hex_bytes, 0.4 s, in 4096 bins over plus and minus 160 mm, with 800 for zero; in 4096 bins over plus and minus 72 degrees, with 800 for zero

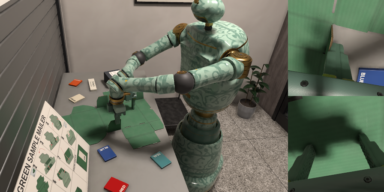R -67 774 1082, 2 100 -4, 91 0 42, 75. L -98 718 895, 0 100 3, 41 2 -91, 0. Base. Camera 790, 2 53 85, 100 -5 0

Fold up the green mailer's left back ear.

80080080080080080050C80D5FF9D58B57FB803FFC800800800
